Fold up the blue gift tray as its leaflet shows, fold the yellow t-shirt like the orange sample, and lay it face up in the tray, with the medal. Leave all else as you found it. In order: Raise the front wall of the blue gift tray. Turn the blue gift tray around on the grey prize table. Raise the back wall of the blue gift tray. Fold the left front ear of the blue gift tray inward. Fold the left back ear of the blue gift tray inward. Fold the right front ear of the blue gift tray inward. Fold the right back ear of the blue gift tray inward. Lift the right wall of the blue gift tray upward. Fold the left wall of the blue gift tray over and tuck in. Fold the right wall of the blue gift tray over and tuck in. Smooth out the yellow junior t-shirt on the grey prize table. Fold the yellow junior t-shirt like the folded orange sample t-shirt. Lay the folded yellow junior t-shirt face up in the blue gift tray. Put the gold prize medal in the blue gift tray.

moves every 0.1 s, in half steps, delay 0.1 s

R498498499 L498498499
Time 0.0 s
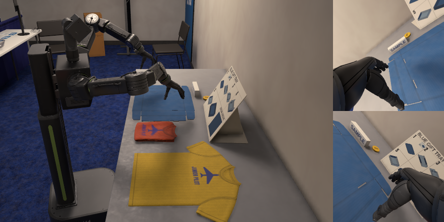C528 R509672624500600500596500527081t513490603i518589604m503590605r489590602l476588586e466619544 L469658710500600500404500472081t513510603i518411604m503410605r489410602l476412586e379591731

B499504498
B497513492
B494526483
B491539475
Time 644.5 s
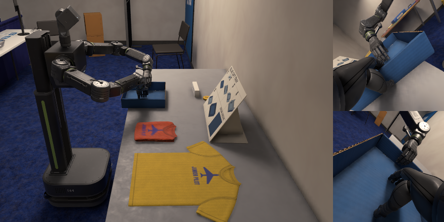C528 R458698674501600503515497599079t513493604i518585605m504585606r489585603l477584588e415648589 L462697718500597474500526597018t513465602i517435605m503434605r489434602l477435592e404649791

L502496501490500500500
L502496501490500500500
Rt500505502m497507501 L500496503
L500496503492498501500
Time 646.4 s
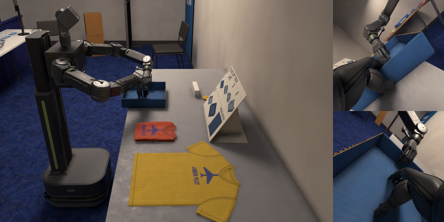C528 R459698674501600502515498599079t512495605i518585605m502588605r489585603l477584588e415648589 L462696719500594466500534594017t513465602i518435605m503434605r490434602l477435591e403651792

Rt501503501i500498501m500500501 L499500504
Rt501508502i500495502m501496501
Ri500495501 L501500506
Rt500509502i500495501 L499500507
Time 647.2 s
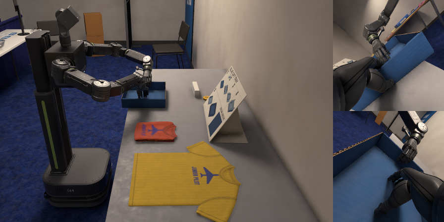C528 R459698674501600501516499599078t512496605i518583606m503589604r489585603l477584588e416648589 L462697719500594466501534594017t513463602i518434605m504433605r489433602l477434591e402652792

Rt501511502m501494502 L501502508
Rt501510502 L500502510
Ri500495501
L500502510
Rt501512501i500494501 L501502508
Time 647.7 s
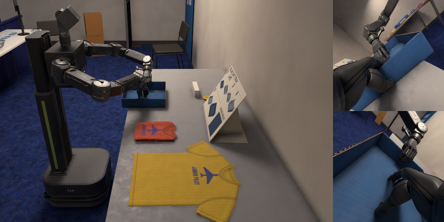C528 R459698674501600501516499599077t512497605i518583606m503590604r489585603l477584588e416648589 L462697720500594466501534594017t513463602i518434605m503433605r489433602l477434591e402652792

Le496494505
Rt501513501 L501502508
Lt503475485i499522495m500512497
Rt501511502i500495501
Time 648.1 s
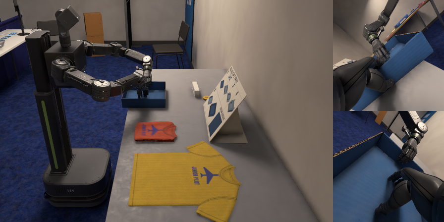C528 R459698674501600501516499599077t512497605i518583606m503590604r489585603l477584588e416648590 L462697720500594466501534594017t513463602i518434605m503433605r489433602l477434591e402651792

Rt501508502i500496501m500493501
Rt501507501m500494501
Rt501507501i500497501
Rt501511501i500495501m500493501
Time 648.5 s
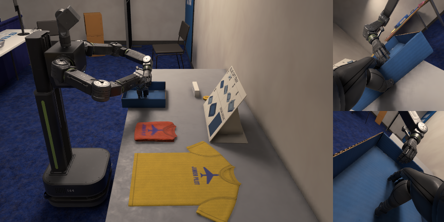C528 R459698674501600501516499599077t512497605i518583606m503590604r489585603l477584588e416648590 L462697720500594466501534594017t513463602i517433605m503433605r489433602l477434591e402651792

hold
hold
Rt501509502i500496501 L501502506506498499500t501487494i500511498m500506499r500503500l500502500
Rt501508501m501494501 L502504501513498500500t500499500i500501500m500501500r500501500l500500501
Rt501506501i500497500 L501504498518498500500t500501500i500499500m500499500r500499500l500499500
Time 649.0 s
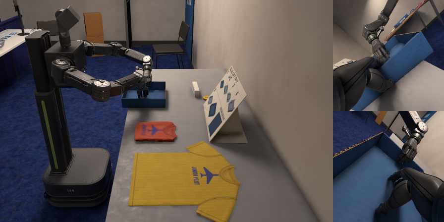C528 R458698674500600501515499599076t512497605i517583606m503589604r489585603l477584588e416648590 L462697720500594467501533594018t513463602i517433605m503433605r489433602l477433591e402651792

Rt501508501i500496500 L501504496521498499500
L501506493523498501500
Rt501507501i500498500 L500506490523500501500
Rt501505501i500499500m500496501 L500504490523500501500
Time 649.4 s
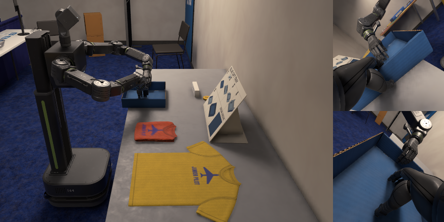C528 R458698674500600501515499599077t512496605i517582606m503588604r489585603l477584588e416648590 L462697719500598479500521598022t513465603i517431605m503431605r489431602l477432591e404648792

Rt501503501i500500501 L500504490521500499500t500506501i500501500m500501500l500502500
L500504490521498499500t500501500i500503500
Rt501501500i500501500m501497501 L502504488521498499500t501494498i500505500m500502500e517472486
Rt501503500i500500499m501496501 L500502490523500501500t502485495i500508500m500503500r500502500e521472481
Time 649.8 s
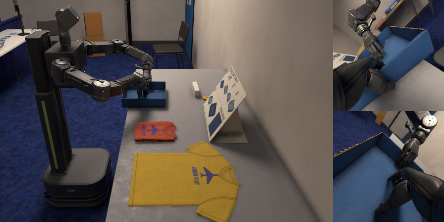C528 R458698674501600501515499599077t512496605i517582606m503588604r489585603l477584588e416648590 L462698718501600493499507600026t513470603i517431605m503431605r489431602l477434591e408643789

Rt501508501i500498500m501495501 L500502490520500501500t502482493i500509499m500504500r500503500
Rt501511502i500497500 L500502490514500502500t502483493i500507499
Rt501509502i500499500 Lt501488496i500504500m500501500r500502500
Rt501507502i500500499m500496502 Lt501491497i500501500m500499500
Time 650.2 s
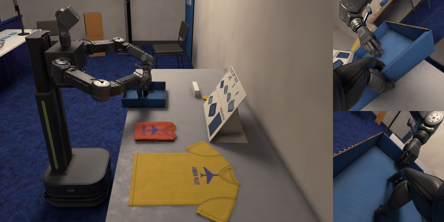C528 R459698674501600501515499599076t511495604i517580607m503587604r489585603l477584588e416648589 L462698718500600502499498600023t513469604i518434605m503433605r489433602l477434591e410640787

Lt500494498
Lt500495498i500499500
Rt501511502i500498500m501495502 Lt500492497m500501500
Rt501515502i500496500m501494501 L499500492501502498500t502479491i500506499m500505499r500501500
